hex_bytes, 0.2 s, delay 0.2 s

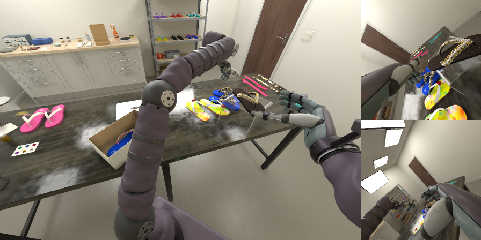R 251 227 303, -53 17 83, 83 -8 55, 114, tips 15 -24 137, 21 109 141, 4 109 141, -13 110 136, -28 111 118. L 216 371 708, -8 98 17, -82 3 -58, 0, tips 61 -118 83, 21 -98 140, 4 -97 140, -12 -99 136, -28 -108 120. Camera 675, 0 69 72, 100 0 0

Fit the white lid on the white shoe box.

8008008008008008000008008008008008008008008008008008008008008008004FB956A1E75F8565F7FFF800800800800800800800800800800800800800800800
